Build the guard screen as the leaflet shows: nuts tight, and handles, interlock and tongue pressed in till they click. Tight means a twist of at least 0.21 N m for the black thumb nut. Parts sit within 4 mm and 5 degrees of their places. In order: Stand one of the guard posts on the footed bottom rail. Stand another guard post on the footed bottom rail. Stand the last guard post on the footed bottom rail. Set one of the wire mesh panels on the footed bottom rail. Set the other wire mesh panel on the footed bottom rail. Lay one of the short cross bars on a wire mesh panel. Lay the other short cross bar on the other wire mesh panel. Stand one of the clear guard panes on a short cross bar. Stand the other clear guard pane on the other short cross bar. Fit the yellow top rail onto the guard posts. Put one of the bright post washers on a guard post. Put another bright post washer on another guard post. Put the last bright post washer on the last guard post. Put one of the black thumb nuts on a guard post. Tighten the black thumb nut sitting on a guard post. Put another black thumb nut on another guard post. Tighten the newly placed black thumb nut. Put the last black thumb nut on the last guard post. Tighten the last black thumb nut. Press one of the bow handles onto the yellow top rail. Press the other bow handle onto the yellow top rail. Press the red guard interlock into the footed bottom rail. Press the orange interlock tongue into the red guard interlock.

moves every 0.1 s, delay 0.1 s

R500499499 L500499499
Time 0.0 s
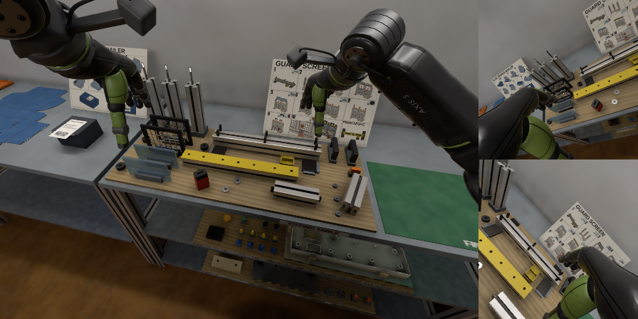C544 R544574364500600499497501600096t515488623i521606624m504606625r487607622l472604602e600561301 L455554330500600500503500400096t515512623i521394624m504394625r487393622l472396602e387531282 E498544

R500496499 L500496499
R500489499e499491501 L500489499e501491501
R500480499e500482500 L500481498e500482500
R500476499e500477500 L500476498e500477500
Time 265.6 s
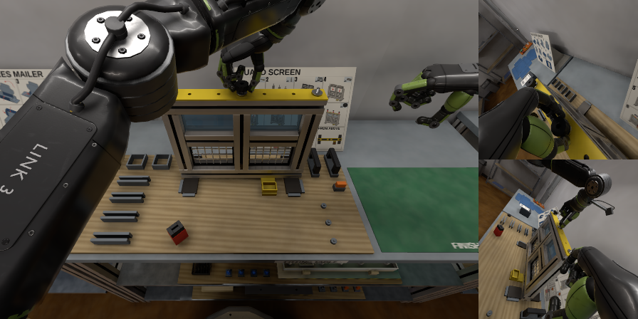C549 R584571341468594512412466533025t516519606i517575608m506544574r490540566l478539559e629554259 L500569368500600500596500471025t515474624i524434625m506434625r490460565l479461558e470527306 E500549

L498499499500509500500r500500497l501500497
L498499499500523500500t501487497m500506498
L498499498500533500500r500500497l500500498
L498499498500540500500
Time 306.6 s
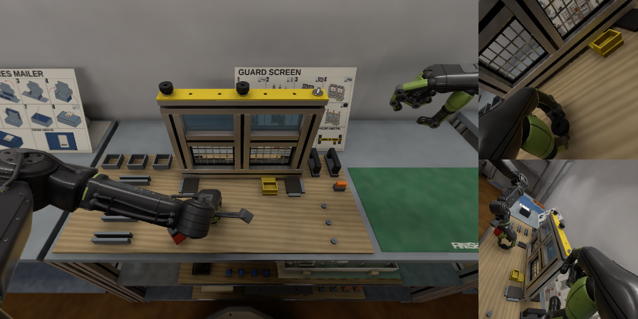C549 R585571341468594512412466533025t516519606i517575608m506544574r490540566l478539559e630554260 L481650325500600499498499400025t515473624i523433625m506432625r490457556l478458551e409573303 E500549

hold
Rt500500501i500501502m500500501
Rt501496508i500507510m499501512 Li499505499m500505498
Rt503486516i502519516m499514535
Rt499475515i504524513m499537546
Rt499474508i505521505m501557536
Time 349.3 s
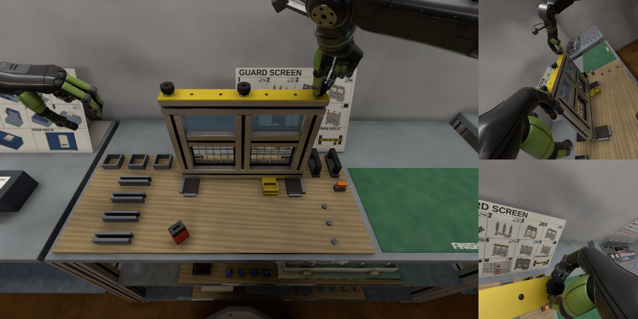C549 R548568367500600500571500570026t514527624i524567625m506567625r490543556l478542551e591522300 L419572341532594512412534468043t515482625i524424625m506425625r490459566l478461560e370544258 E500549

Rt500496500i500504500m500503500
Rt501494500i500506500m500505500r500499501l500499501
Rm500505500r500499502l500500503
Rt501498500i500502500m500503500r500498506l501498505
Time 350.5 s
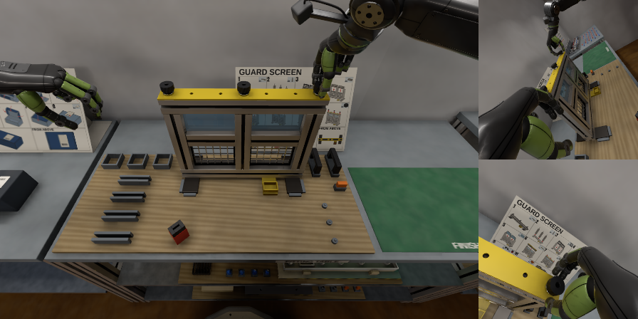C549 R548568367500600499503501600037t515521624i524573625m506573625r490540565l478539560e604527293 L419572341531594512412534468043t515482625i524424625m506425625r490459566l478461560e369544258 E500549

R501498499501453501500t500510500i500489500
R501499499501460502500t500505500i500494500m500495500
R501499499501478501500m500499499
Rt499506498i499496499m500498499r500500499l501500499
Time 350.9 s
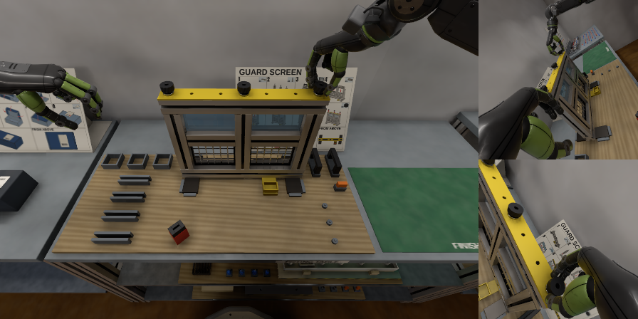C549 R548568367500600500444500583027t517526625i524567626m506568626r490540566l478539560e609535290 L419572341531594512412534468043t515482625i524424625m506425625r490459566l478461560e370544258 E500549

R501499499t499512497i499494498m500496498r500500497l501500497
Rt499514496i499493498m500494498
Ri499493498r500500497l501500497
R501499499500501501500t498515496i499492498m500494498r500500497l501500497
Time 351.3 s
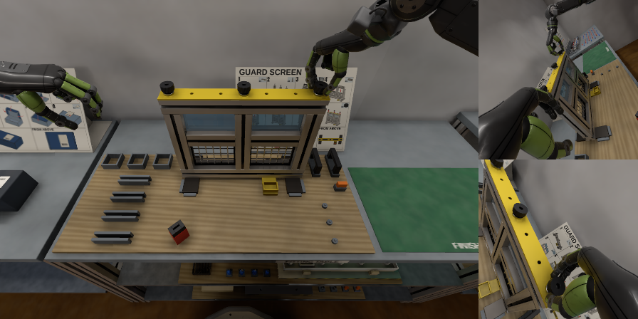C549 R548568367500600500443500582024t517527624i524566625m506568625r490540563l479539557e610535290 L419572341532594512412534468043t515482625i524424625m506425625r490459566l478461560e370544258 E500549

R501499499500510500500t499524492i498487496m500489496
R501499499500522500500t501532487i497483494m499485494r500500497l500500498e498490499
R501499499500529500500t502532487r500500497l500500498
R502499499500530500500t504532487m499484494l500500498
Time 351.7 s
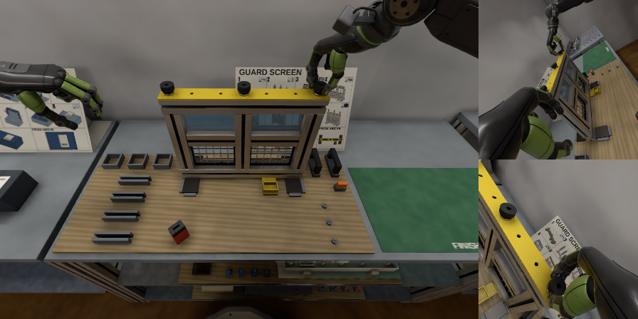C549 R548568367500600500462500593022t514529624i524564625m506568625r490540560l479539554e609533290 L419572341532594512412534468043t515482625i524424625m506425625r490459566l478461560e370544258 E500549

R503499499500530500500m500483494r500501498l500501498
R503499500500531500500e486486507
R503499500499531500500
R503499499499530500500r499501499l500501499
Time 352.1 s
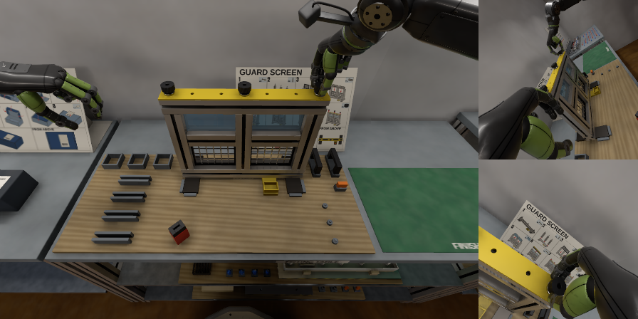C549 R548568367500600500506500600022t513529624i524564625m507568625r490541558l479540552e606528292 L419572341532594512412534468043t515482625i523424625m506425625r490459566l478461560e370543258 E500549

R504499499500521499500
R504499498500509499500
Rt509532487r500501499l500501499
hold
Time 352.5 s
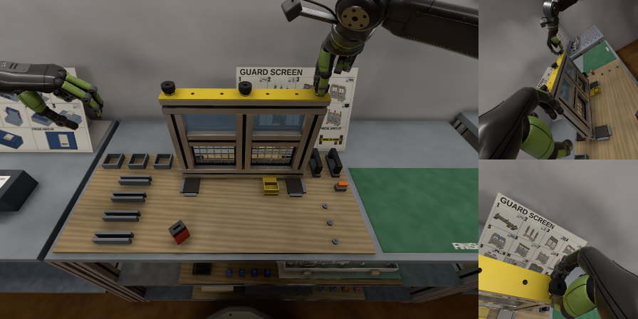C549 R548568367500600500530500596022t511529624i524563625m507568625r490541557l478541551e601525294 L419572341532594512412534468043t515482625i524424625m506425625r490459566l478461560e370543258 E500549

R505499498499502500500
R504499498499510500500
R504499498499519500500
R504499498500516500500
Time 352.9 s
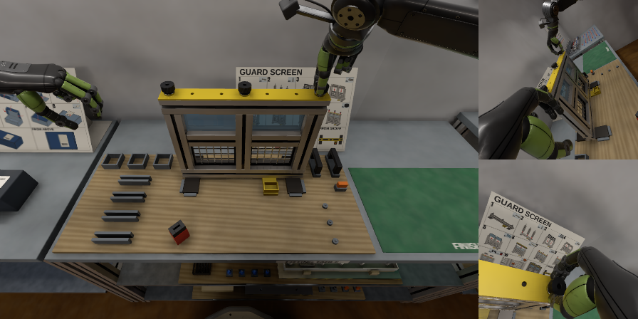C549 R548568367500600500538500592022t512529624i524563625m507568625r490542556l478542551e600525295 L419572341532594512412534468043t515482625i524424625m506425625r490459566l478461560e370543258 E500549

Rt509533487m498482493r500501500
hold
hold
Rt506521493i498491497m500489496
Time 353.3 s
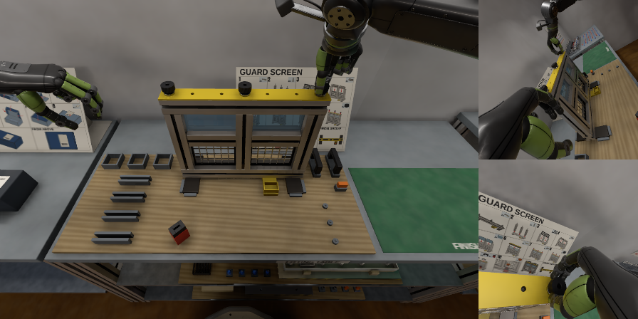C549 R548568367500600501547500588022t512528624i524563625m506568625r490543556l478542551e598524296 L419572341532594512412534468043t515482625i524424625m506425625r490459566l478461560e370543257 E500549

Rt500504499i500498499m501498499
Rt499498500i500502500m500502500
R504499498499501500500t499497500i500504500m500504500
Rt500492500i500508500m500508500r500499501l500499501
Rt502493500i499508500m500506500r500499502
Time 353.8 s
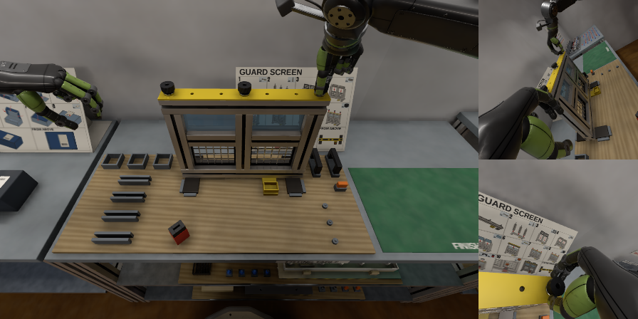C549 R548568367500600500548500588030t512525624i525568625m507571625r490543556l478542551e597524296 L419572341531594512412534468043t515482625i524424625m506425625r490459566l478461560e370544258 E500549

Rt503495500i499505500m500501500r500498507l501498505
Rt502499500l501499504
R500495499500499500500t501501500r500499503l501498504e498495499
R501483499500497500500r500500502l501498503
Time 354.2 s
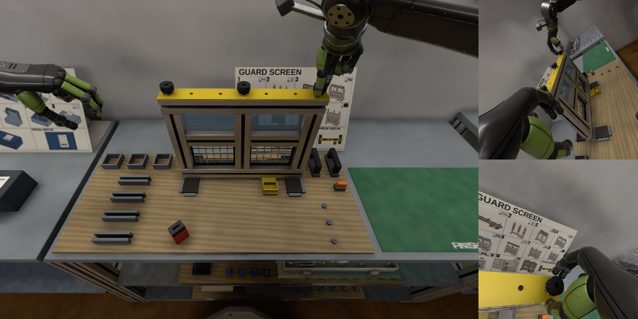C549 R548568367500600500548500588040t514519624i524574625m507574625r490541563l479540555e596523296 L419572341532594512412534468043t515482625i524424625m506425625r490459566l478461560e370544258 E500549

R505474499501493499500r500500502l501499503
R513477500501488498500l500500502
R520487502502484498500t501502500m500499500r500500502l500501502
R524499503502482498500t501511498i499495499m499494498r500499500l500501500
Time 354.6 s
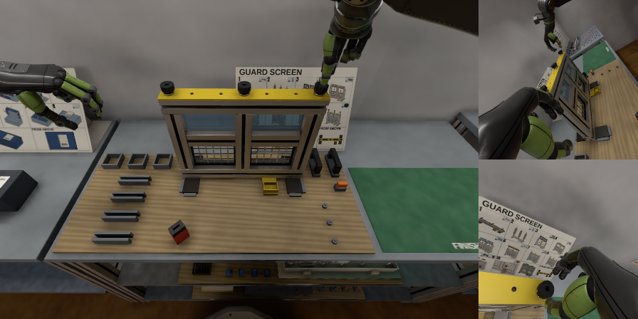C549 R551559368502600501536499593039t515520624i524574625m507574625r490541565l479538558e601522293 L419572341532594512412534468043t515482625i524424625m506425625r490459566l478461560e370544258 E500549

R525509502502481497500t500502500i500499500m500499500r500500501l500501501
R523514501502481497500t501512497i499494499m500494498r500500499l500500499
R521517500502482498500t500499501i500501501m500500501r500500501l500500501
R518520499502482498500t501508498i500496499m500495499r500500499l500500499e519514486
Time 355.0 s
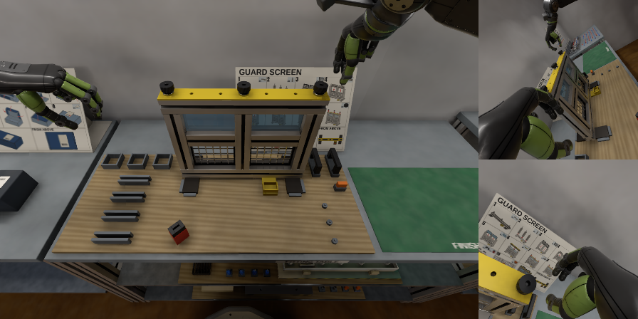C549 R561563369506600504508495600025t516529623i523569625m507569624r490540565l479539559e611529287 L419572341531594512412534468043t515482625i524424625m506425625r490459566l478461560e369544258 E500549

R516522499502482497500t499493502i501501501m500502501r500500501l500500501
R514522499502482497500
R514523500501482498500
R513523501502482498500
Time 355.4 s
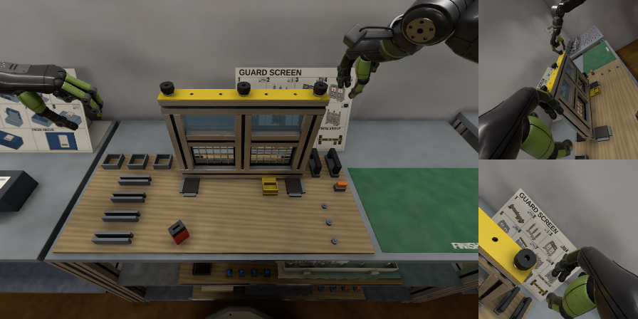C549 R568573370508599509480493598030t515525624i524570626m506570625r490540566l478539559e617535281 L419572341532594512412534468043t515482625i524424625m506425625r490459566l478461560e370544258 E500549

R512524501502482498500
R511525500502482497500
R510525500502482497500
R510525501501482497500
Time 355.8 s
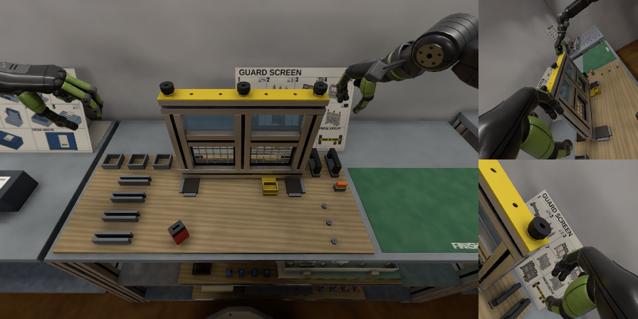C549 R572583370509599513458492590032t515523625i524570626m506570625r490540566l478539560e620540279 L419572341531594512412534468043t515482625i524424625m506425625r490459566l478461560e369544258 E500549

R509524501501482498500
R509525502502482498500
R509525502503481497500
R508525502502481497500
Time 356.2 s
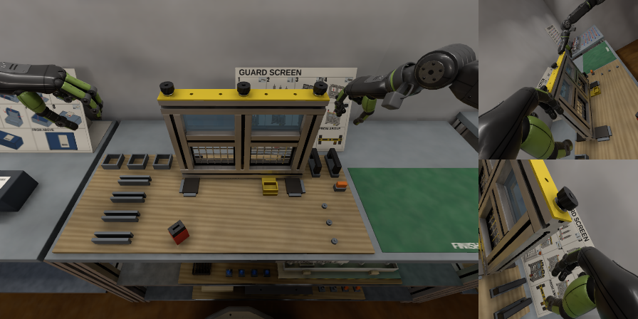C549 R576596372508598518432493573032t515523625i524570626m506570625r490540566l478539560e621548279 L419572341531594512412534468043t515482625i524424625m506425625r490459566l478461560e369544258 E500549

R507525502502482497500e495511506
R507525502502482497500
R507525502502482497500
R507526502502481497500
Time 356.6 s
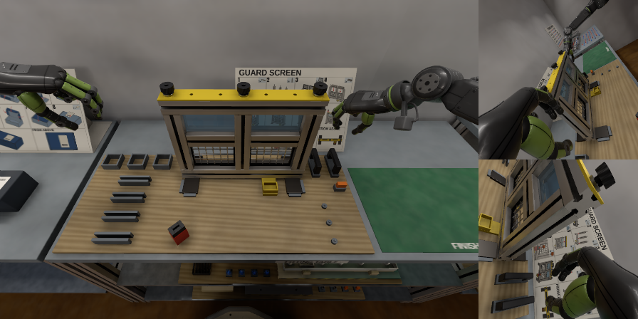C549 R579607373507597522415494552032t515523625i524570626m506570625r490540566l478539560e619554282 L419572341531594512412534468043t515482625i523424625m506425625r490459566l478461560e369544258 E500549

R507526502502481497500
R506525502502482497500
R505525501502482497500
R505526501502481497500
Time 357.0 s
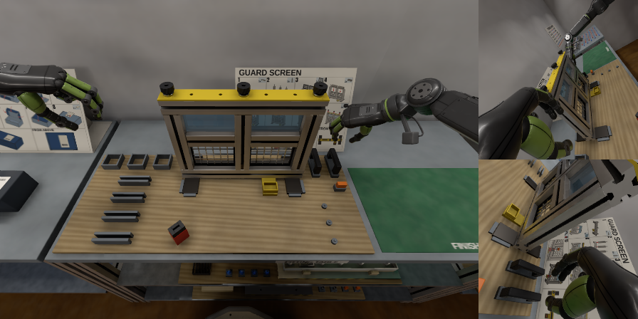C549 R582619374504596526404497526032t515523625i524570626m506570625r490540566l478539560e614561287 L419572341531594512412534468043t515482625i524424625m506425625r490459566l478461560e369544258 E500549

R504525501502483498500
R503523500501486498500
R502518500501491498500
R501509499501496499500
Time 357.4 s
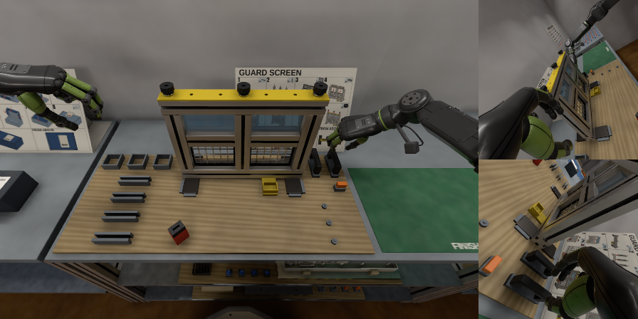C549 R583630375500596528400500503032t515523625i524570626m506570625r490540566l478539560e608567292 L419572341531594512412534468043t515482625i524424625m506425625r490459566l478461560e369544258 E500549

hold
hold
R500498499
hold
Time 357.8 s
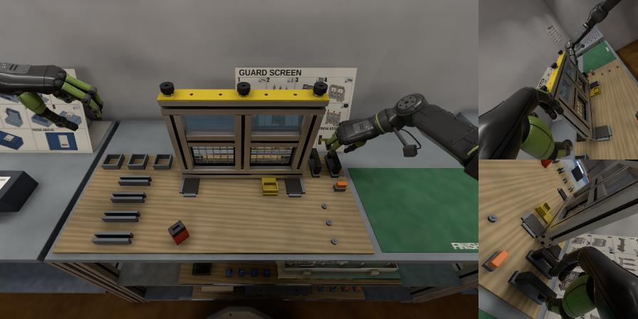C549 R583631375500596529400500501032t515523625i524570626m506570625r490540566l478539560e608568292 L419572341531594512412534468043t515482625i524424625m506425625r490459566l478461560e369544258 E500549

hold
R500499501
hold
hold
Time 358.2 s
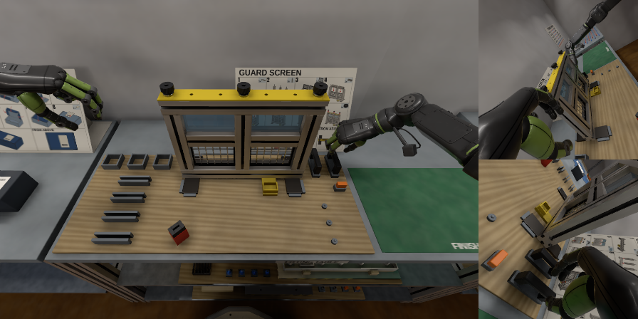C549 R583631376500596529400500501032t515523625i524570626m506570625r490540566l478539560e607568292 L419572341531594512412534468043t515482625i524424625m506425625r490459566l478461560e369544258 E500549

hold
R500507498e497501504
R500515498
R500516499
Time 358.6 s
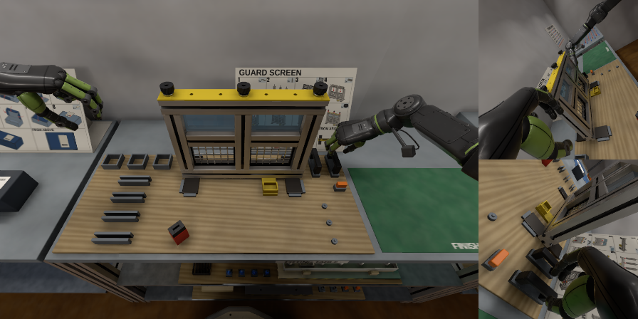C549 R583634376501596529400500501032t515523625i524570626m506570625r490540566l478539560e607568293 L419572341531594512412534468043t515482625i524424625m506425625r490459566l478461560e369544258 E500549

R500513499
R501510499
R500508498
R500504498
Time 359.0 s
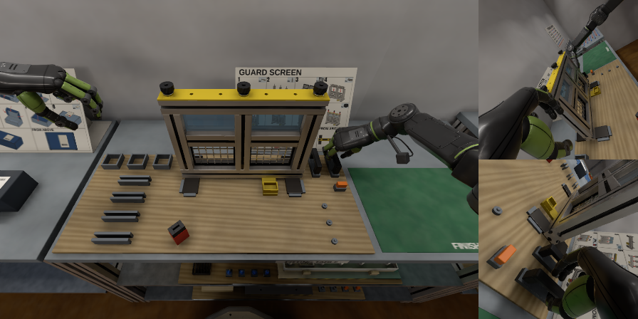C549 R583639375500596529400500501032t515523625i524570626m506570625r490540566l478539560e605571293 L419572341531594512412534468043t515482625i524424625m506425625r490459566l478461560e369544258 E500549

hold
R500499499
Rt500513500i500487500m500489500
hold
Rt500503499i499498499m500497500
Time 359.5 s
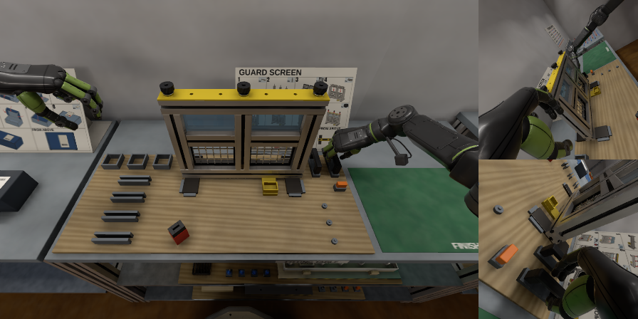C549 R583640375500596529400500501027t515525625i524568626m507568625r490540566l478539560e605571294 L419572341531594512412534468043t515482625i524424625m506425625r490459566l478461560e369544258 E500549

Rt501507498i499497499m500498499r500500499l501500499
Rt502514495i499494497m499496497r500500497l501500497
Rt502518494i499490497m499492497
Rr500500497l501500497
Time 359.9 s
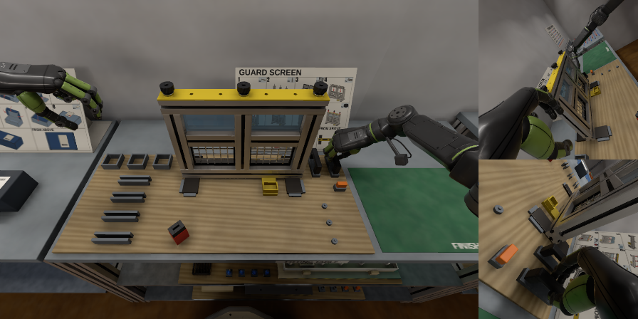C549 R583640375501596529400500501014t515533624i524562625m506562625r490540564l479539558e605571294 L419572341531594512412534468043t515482625i524424625m506425625r490459566l478461560e369544258 E500549

Rr500500497l501500497
Rt502515495
Rr500500497l500500498
Rr500500497l500500498
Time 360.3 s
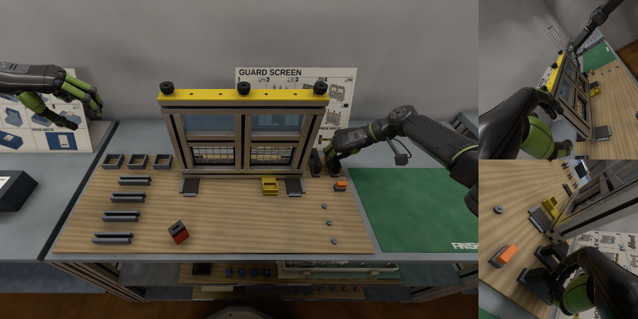C549 R583640375501596529400500501013t515534624i524561625m506562625r490540561l480539555e605571294 L419572341531594512412534468043t515482625i523424625m506425625r490459566l478461560e369544258 E500549

hold
hold
Rr499501498l500501499
R501499498
hold
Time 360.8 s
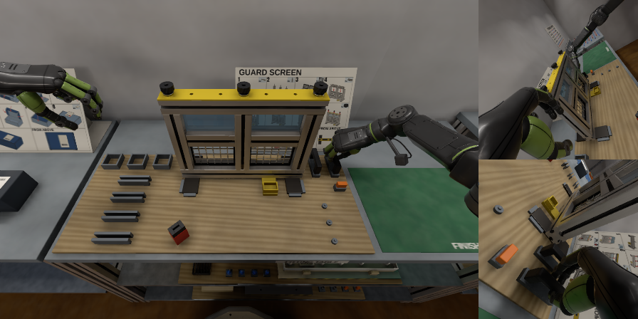C549 R583640375501596529400500501013t515534624i524561625m506562625r490540557l479540552e605571293 L419572341531594512412534468043t515482625i523424625m506425625r490459566l478461560e369544258 E500549

Rt501515495i498491497r500502499l500501499
hold
R500497499
R500489499
R500479498
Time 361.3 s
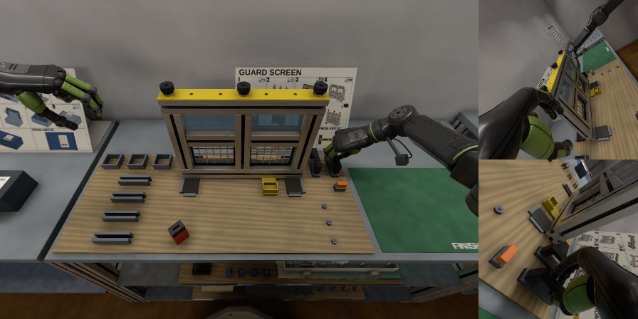C549 R583639375500596529400500501013t514534624i523561625m506562625r490542556l478541551e605571293 L419572341531594512412534468043t515482625i524424625m506425625r490459566l478461560e369544258 E500549

R497468491500506500500
R493462483500512500500e531475475
R488458475500516500500
R484457470500517500500
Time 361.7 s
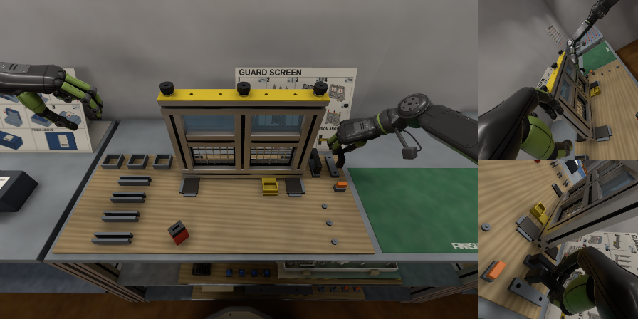C549 R580624369506596529401501516013t514534624i523561625m506562625r490542556l478541551e617561283 L419572341531594512412534468043t515482625i524424625m506425625r490459566l478461560e369544257 E500549

R481457469500518501500
R479457470500518501500
R477457471499518501500
R476457473499518501500
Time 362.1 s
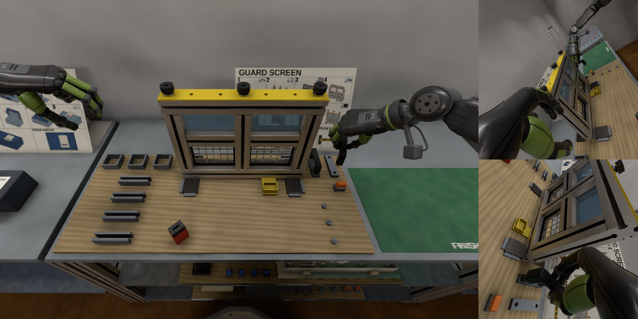C549 R573607359512595527408501539013t514534624i523561625m506562625r490542556l478541551e624554274 L419572341531594512412534468043t515482625i524424625m506425625r490459566l478461560e369544258 E500549

R475458475499519501500
R474457477499519501500e500481498
R472457481500518500500
R469457484500518500500
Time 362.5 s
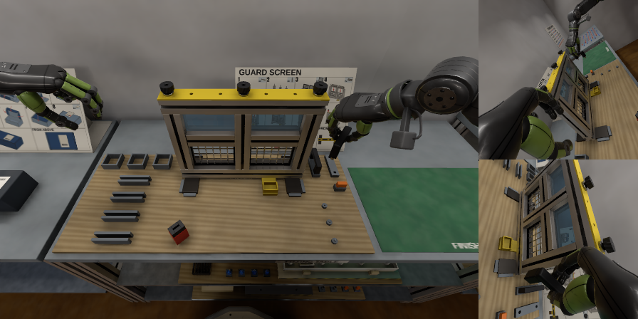C549 R561586348519596523424500565013t514534624i523561625m506562625r490542556l478541551e625543270 L419572341531594512412534468043t515482625i524424625m506425625r490459566l478461560e369543258 E500549

R466458489499519501500
R464459493499519501500
R462461497499519500500
R460462501500519500500e460464535
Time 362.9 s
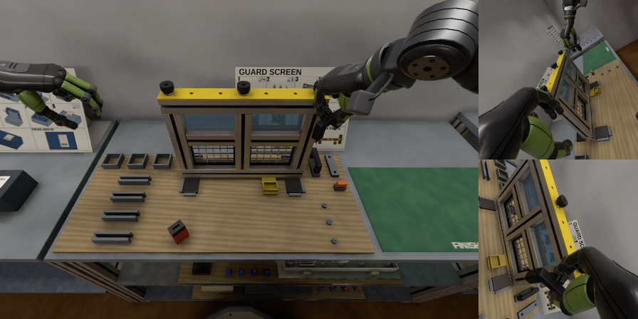C549 R546569345524596516445500584013t514534624i523561625m506562625r490542556l478541551e615532283 L419572341531594512412534468043t515482625i524424625m506425625r490459566l478461560e370543258 E500549

R459464505500518500500e453463533
R458467508500518500500e448466530
R456471510500518500500e443470527
R455474513500518500500e439474523
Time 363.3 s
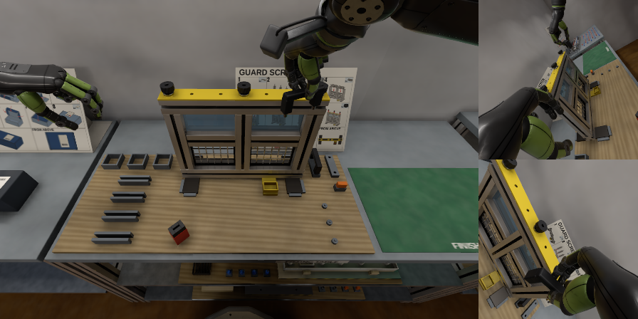C549 R530557347527596509467500594013t514534624i523561625m506562625r490542556l478541551e600521293 L419572341531594512412534468043t515482625i524424625m506425625r490459566l478461560e370544258 E500549

R454479516500518500500e435479520
R453483518501518500500e432485516
R453488519501515500500e432492512
R452492519501511500500e433498507
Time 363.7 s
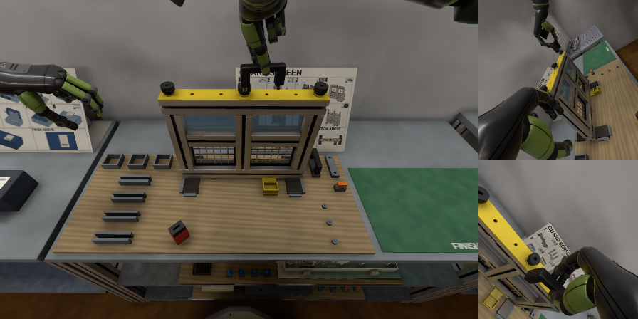C549 R509548355529596502493500600013t514534624i523561625m506562625r490542556l478541551e573511301 L419572341531594512412534468043t515482625i524424625m506425625r490459566l478461560e370544258 E500549

R452498519501506500500e436505505
R454504520e439511502
R460511518
R468516515
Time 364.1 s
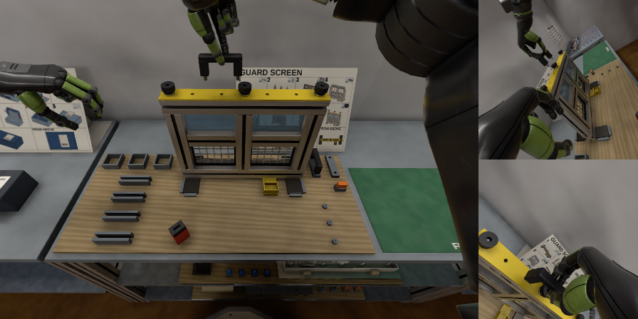C549 R487549364530595499501501600013t514534624i523561625m506562625r490542556l478541551e540514303 L420572341531594512412534468043t515482625i524424625m506425625r490459566l478461560e370543258 E500549

R480518509
R492518504e489518506
R500512501
R502504499
